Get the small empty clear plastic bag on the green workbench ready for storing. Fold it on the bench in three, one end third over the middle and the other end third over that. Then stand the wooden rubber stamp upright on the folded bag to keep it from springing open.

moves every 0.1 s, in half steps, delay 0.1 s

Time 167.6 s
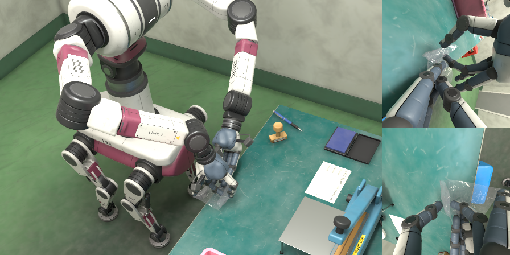C544 R493807498527596491416528546017t500482645i523598633m500517646r477602630e407713501 L488806513467553422435427478000t500482644i523490655m500472658r477490655e518745632

Rt500501500i500504496m500500501 Lm500523497
Rt500501500 Li500501500m500527496
Ri500503497 Lm500529495
Lm500532494
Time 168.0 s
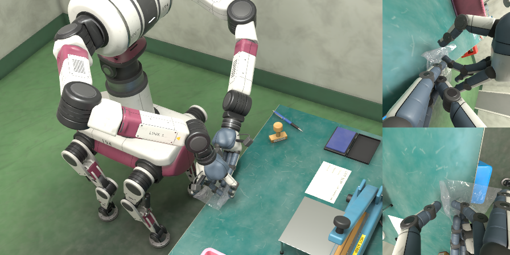C544 R493807498527596491416528546019t500481645i523599632m500517647r477603629e407713501 L488806513467553422435427478000t500481644i523491655m500471658r477490655e518745632

Ri500504496 Lm500534493
Ri500504496 Lm500533494
Lm500535493
Lm500538492
Lm500542489
Lm500544488
Lm500546487
Lm500526496
Lm500517498
Lm500516498
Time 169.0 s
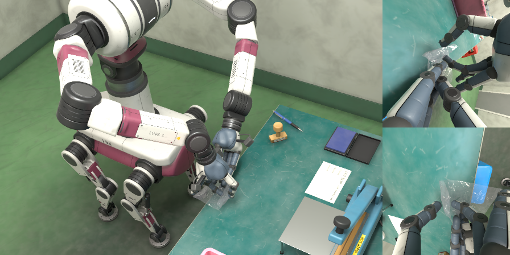C544 R493807498527596491416528546019t500481645i523600632m500517647r477603629e407713501 L488806513467553422435427478000t500482644i523491655m500471658r477490655e518745632

Lm500523497
Lm500526496
Lt500485490
Lm500531495
hold
Lm500535493
Lm500537492
Lm500540491
Lm500541490
Lm500543488
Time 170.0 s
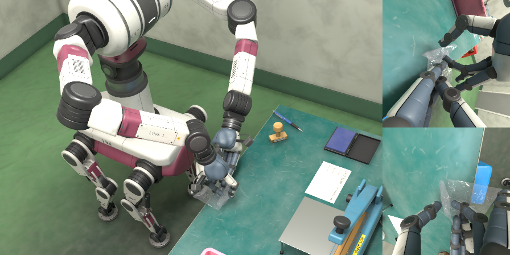C544 R493807498527596491416528546019t500481645i523600632m500517647r477603629e407713501 L489806513467553422435427478000t500481644i523491655m500471658r477490655e518745632

Lm500535493
Lm500522497
Lm500517498
Lm500522497
Lm500525496
Lm500528496
Lm500530495
Lm500531495
Lm500532494
Lm500537492
Lm500540491
Lm500523497
Lm500518498
Lm500520498
Lm500524497
Lm500527496
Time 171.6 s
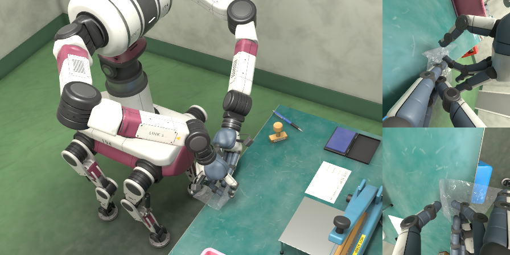C544 R493807498527596491416528546019t500481645i523600632m500517647r477603629e407713501 L488806513467553422435427478000t500480644i523491655m500469658r477490655e518745632

Lm500529495
Lm500532494
Lm500534494
Lm500522497
Lm500519498
Lm500520498
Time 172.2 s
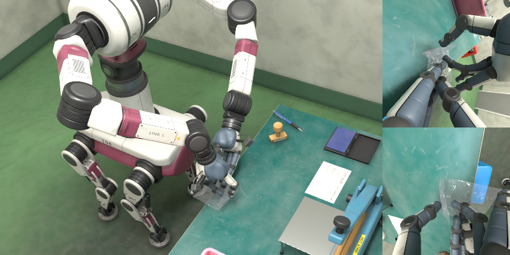C544 R493807498527596491416528546019t500481645i523600632m500517647r477603629e407713501 L488806513467553422435427478000t500480644i523491655m500470658r477490655e518745632

Lm500518498
Lm500520498
hold
hold
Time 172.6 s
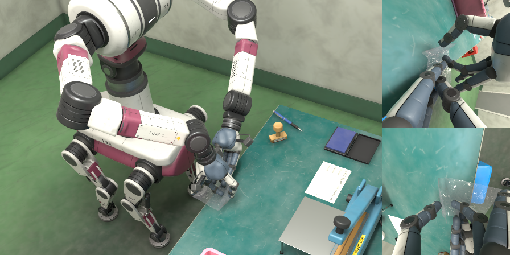C544 R493807498527596491416528546019t500481645i523600632m500517647r477603629e407713501 L488806513467553422435427478000t500480644i523491655m500469658r477490655e518745632

Lm500518499
Lm500521498
hold
Lm500521498
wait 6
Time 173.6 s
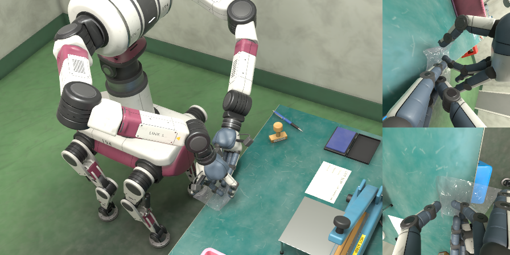C544 R493807498527596491416528546019t500481645i523600632m500517647r477603629e407713501 L488806513467553422435427478000t500480644i523491655m500469658r477490655e518745632

hold
hold
hold
hold
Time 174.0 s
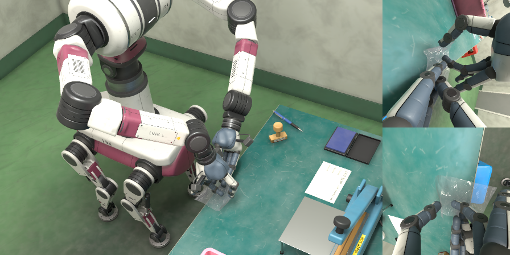C544 R493807498527596491416528546019t500481645i523600632m500517647r477603629e407713501 L488806513467553422435427478000t500480644i523491655m500469658r477490655e518745632

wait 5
R498500496500502500500t500498500m500502500
R497502494500504500500t500494500m500506500 L500504500
R495504492500506500500
R493506489500508500500
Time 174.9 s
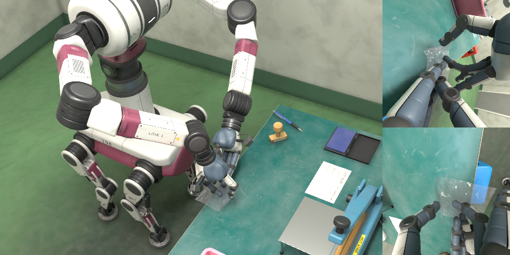C544 R492807497527596491417528548025t500478645i523600632m500521647r477603629e407713501 L488806513467553422435427478000t500480644i523491655m500469658r477490655e518745632

R493508489500508500500
R493510491
R495510494500502502500
R496510496
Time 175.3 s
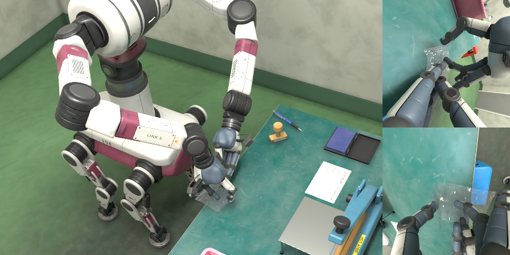C544 R491809495526596490419528552030t500475645i523600632m500523647r477603629e406714500 L488806513467553422435427478000t500480644i523491655m500469658r477490655e518745632

R500510498
R500510498
R500508498
hold
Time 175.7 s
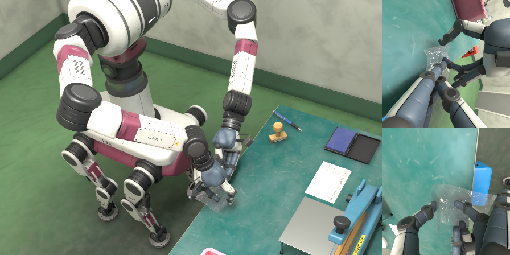C544 R491811495525596489419527552030t500475645i523600632m500523647r477603629e407714500 L488806513467553422435427478000t500480644i523491655m500469658r477490655e518745632

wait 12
Rm500501501
hold
Rm500502501
Rm500502500
hold
hold
hold
hold
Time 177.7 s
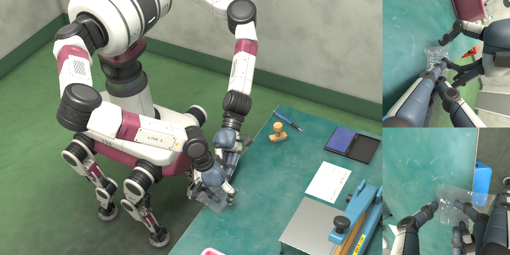C544 R491811495525596489419527552030t500475645i523600632m500523646r477603629e407715500 L488806513467553422435427478000t500480644i523491655m500469658r477490655e518745632

hold
Rm500502501
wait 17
R502504498 L502504498e498512502
R504502498
R506502497 L504504498
R506504495m500502501 L504504496
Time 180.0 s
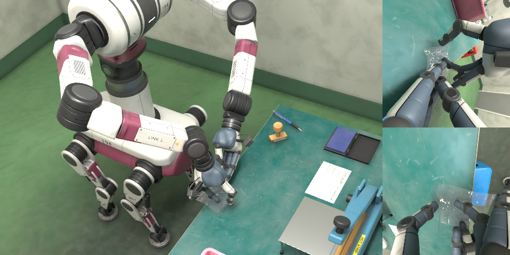C544 R491811494525596489419527552031t500475645i523600632m500523647r477603629e407715501 L488806513467553422435427478000t500480644i523491655m500469658r477490655e517746632

R506504497 L504504496
R506504497 L504504496
R506504497m500501501 L504504496
R506504497 L504504496m500523497
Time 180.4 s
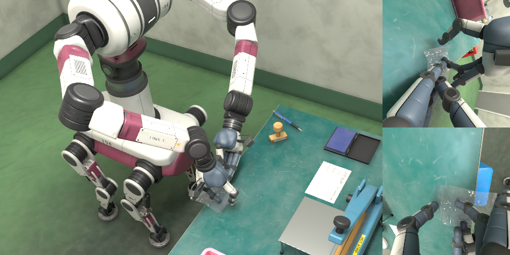C544 R492811494525596490419527552031t500475645i523600632m500524647r477603629e408715501 L489806513467553422435427478000t500480644i523491655m500469658r477490655e517747632

R504504496 Lm500525497
Rm500500501 Lm500528496
Lm500530495
Lm500532494
Lm500535493
Rm500501500 Lm500537492
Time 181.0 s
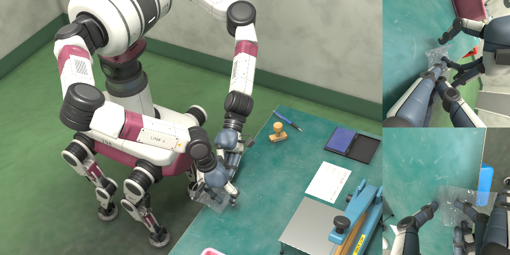C544 R492811493525596490419527552030t500475645i523600631m500523647r477603629e409715501 L490806512467553422435427478000t500480644i523491655m500471658r477490655e517747632

hold
R504502498 L500502498m500539491
R506502497 L502502496m500541490
R508502495 L504502496m500543489
R508502495 L504500494m500545488
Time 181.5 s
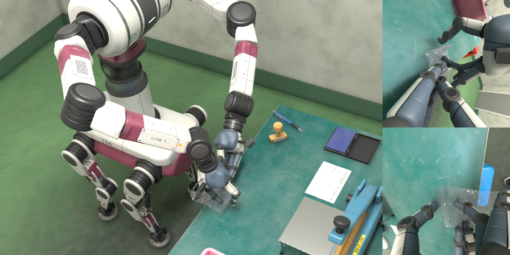C544 R493811493525596490419527552030t500475645i523600631m500523647r477603629e409715501 L490806512467553422435427478000t500481644i523491655m500472658r477490655e517748632

R506502495 L504500494m500547487
R506502495 L504502496m500536492
R506502495 L504502496m500521497
R508504497 Lm500518498
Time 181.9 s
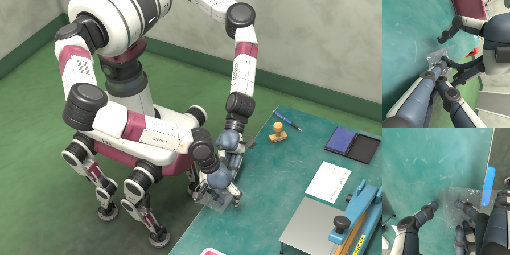C544 R495811492525596490419527552031t500475645i523600631m500524647r477603629e411715501 L491806511467553422435427478000t500482644i523491655m500472658r477490655e516748631

R508504495e502510500 L504502496m500521497
R508504495 L506502497m500524497
R506504495 L506504497m500530495
R506504495 L506504497m500532494
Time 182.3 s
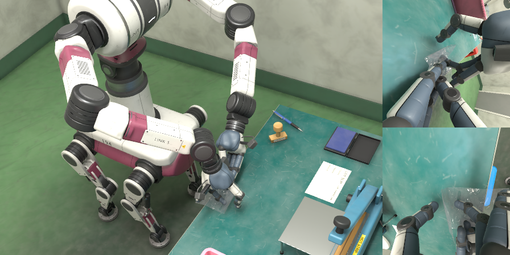C544 R496811492525596490419527552031t500475645i523600631m500524647r477603629e412717501 L491806511467553422435427478000t500481644i523491655m500471658r477490655e515749631

R509504493m500499501 L506504497m500534493
R509504493 L506502495m500536492
Lm500538491
Rm500498500
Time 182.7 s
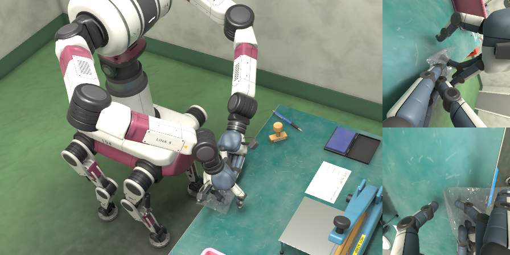C544 R497810491525596490419527552032t500475645i523600631m500525647r477603629e413717502 L492806510467553422435427478000t500481644i523491655m500472658r477490655e515750631

Lm500540490
Rm500498500 Lm500542489
Lm500544488
Lm500546487
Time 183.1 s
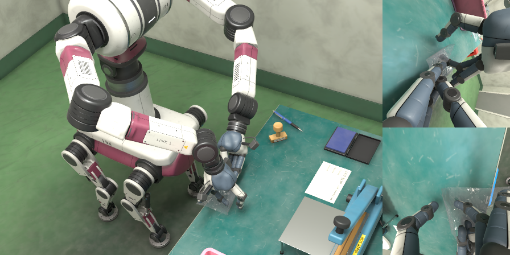C544 R497811491525596490419527552030t500475645i523600631m500523647r477603629e413717502 L492806510467553422435427478000t500482644i523491655m500472658r477490655e515750631

Lm500548486
Lm500550485
Lm500528495
Lm500518498
Lm500517498
Rm500501501 Lm500524496
Lm500527496
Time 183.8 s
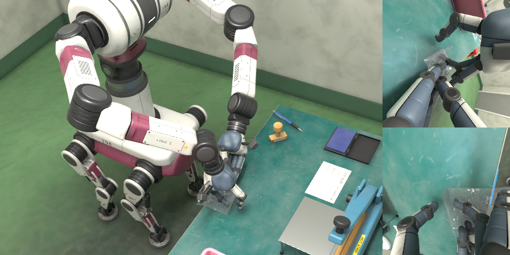C544 R497811491525596490419527552029t500475645i523600631m500522646r477603629e413717502 L492806510467553422435427478000t500481644i523491655m500471658r477490655e515750631

Lm500530495
Lm500532494
Rm500502500 Lm500534493
Lm500536492
Lm500538491
hold
Rm500502501 Lm500540490
Lm500542489
Lm500544488
R500502500 Lm500546487
Rm500502501 Lm500548486
Lm500550484
Lm500526496
Lm500517498
Lm500516498
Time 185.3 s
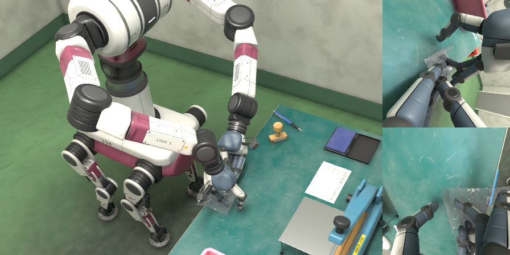C544 R497811491525596489419527552030t500475645i523600631m500523646r477603629e413717502 L492806510467553422435427478000t500482645i523491655m500473658r477490655e515750631

Rm500502501 Lm500523497
Lm500526496
Lm500529495
Lm500531494
Lm500533493
L500502500m500533494
Lm500535492
Lm500537492
Lm500541489
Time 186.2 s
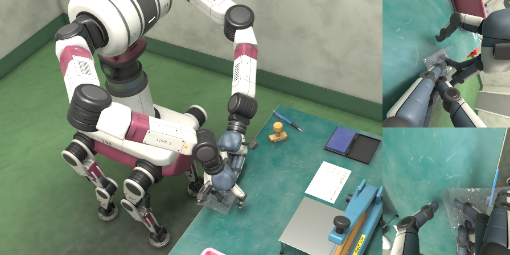C544 R497811491525596490419527552030t500475645i523600631m500523647r477603629e413717502 L492806510467553422435427478000t500482644i523491655m500472658r477490655e515750631

L500500500m500541490
Rm500503501 L500496502m500543489
L500492504m500542489
L497488506m500524497
L495488510502498502500m500517498
